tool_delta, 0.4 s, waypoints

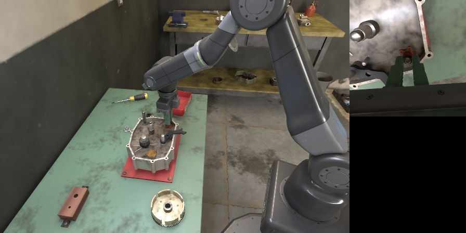R -34 555 650, 0 100 0, 34 0 94, 14. Camera 676, -1 64 77, 100 1 0

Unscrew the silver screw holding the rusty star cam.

R500500501499500500486
